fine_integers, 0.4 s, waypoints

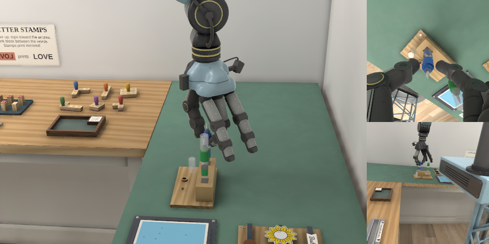R 695 152 124, 0 0 -100, 49 -87 0, 27, tips 0 -27 176, 30 117 164, 0 24 178, -30 117 163. Camera 572 -835 630, 7 90 -43, 100 -9 -3
69509,15192,12355,-30387,-7884,27,2724,0,-2650,17565,3034,11681,16364,0,2404,17785,-3034,11674,16319

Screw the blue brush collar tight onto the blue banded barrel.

69512,15104,12694,-29242,-11438,29,2849,0,-2714,17603,3034,12381,15764,0,2426,17781,-3034,12374,15719
